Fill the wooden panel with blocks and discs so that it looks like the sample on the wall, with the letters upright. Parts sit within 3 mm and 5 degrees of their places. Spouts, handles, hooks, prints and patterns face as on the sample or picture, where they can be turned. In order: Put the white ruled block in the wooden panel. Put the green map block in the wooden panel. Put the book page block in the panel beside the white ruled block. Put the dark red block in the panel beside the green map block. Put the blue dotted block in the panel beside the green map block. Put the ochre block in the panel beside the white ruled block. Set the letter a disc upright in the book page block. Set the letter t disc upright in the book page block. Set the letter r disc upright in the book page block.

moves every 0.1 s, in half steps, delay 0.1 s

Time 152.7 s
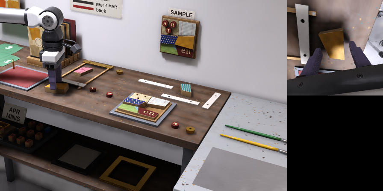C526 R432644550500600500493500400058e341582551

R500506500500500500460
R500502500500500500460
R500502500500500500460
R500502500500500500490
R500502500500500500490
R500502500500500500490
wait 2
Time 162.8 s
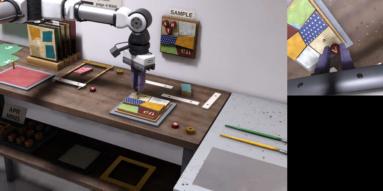C526 R502639540500600500436500577020e413576556

hold
R498502500
R498504500500502500500
R498508500e496512501
R498510500
R500512500
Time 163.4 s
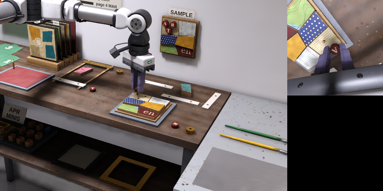C526 R502640539500600500437500577020e413577557

R500510500
R500510500
R500510500
R500508500
R500508500
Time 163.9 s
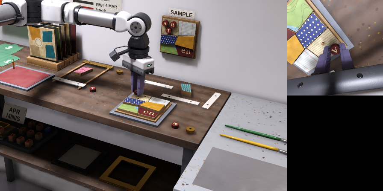C526 R502643540500600500437500577020e413579556

hold
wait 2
R500502500500500500510
R500502500500500500506
hold
hold
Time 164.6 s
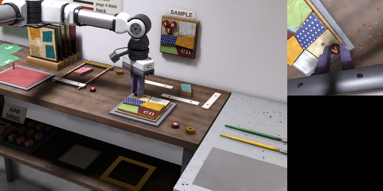C526 R502644539500600500437500577020e413579556

hold
hold
R500494500
R500486500
R491474504500492500511
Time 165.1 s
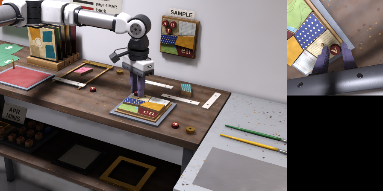C526 R502644539500600500437500577026e413579556

R475462509500482500500
R449462520500464500500
R424476529498446500500
R403494537498430500500
R395500538498424500500
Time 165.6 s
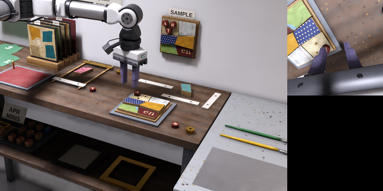C526 R493636543500600500421500561037e404575559

R395502538498424502500
R397502538498426502500e395510504
R413512533498436502500
R435526523500452500500
R462534513500470500500
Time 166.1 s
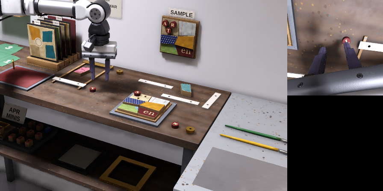C526 R468637552500600500400500502037e377577562

R483528507
R494518503
R500508500500500502500
hold
hold
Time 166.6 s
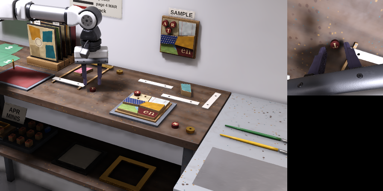C526 R462643554500600500401500489037e372580561

hold
R500508500500504500500
R500516500500506500500
R500526500500506500500
R500526502500504500462
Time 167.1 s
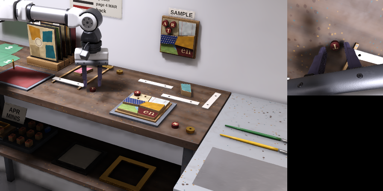C526 R463645554500600500400500491037e372580561

R500522500
R500512500
hold
hold
R500502500
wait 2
R500494500
R500482500
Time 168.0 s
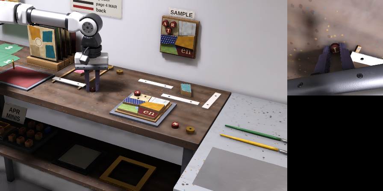C526 R463648554500600500400500493021e373582561

R507460497500502500500
R518444488500508500500
R546448475500518500500
R574466459500526500500
R598484449500534500500
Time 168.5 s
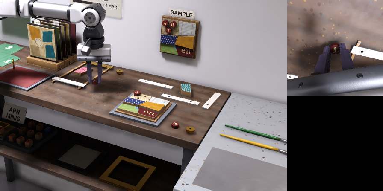C526 R466639552500600500400500498021e377577561

R609494442500540500500e615504492
R613498440500542498500
R609502440500540498500
R592502450500534498500
R572504462500526498500
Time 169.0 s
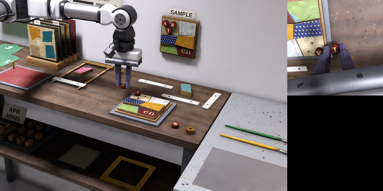C526 R493637538500600500405500531021e405576559

R543508478502514498500
R519514490502506500500
R504512497500502500500
hold
hold
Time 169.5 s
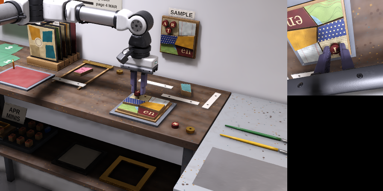C526 R503639532500600500409500543021e416577556

hold
R500500502
R500504502
R500506502
R500510500
R500510500
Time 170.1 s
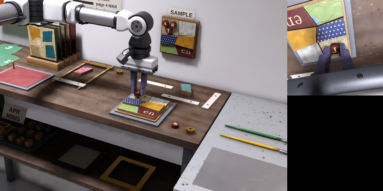C526 R503640533500600500409500542021e415577556

R500512500
R500510502
R500510500
R500508500
R500510500
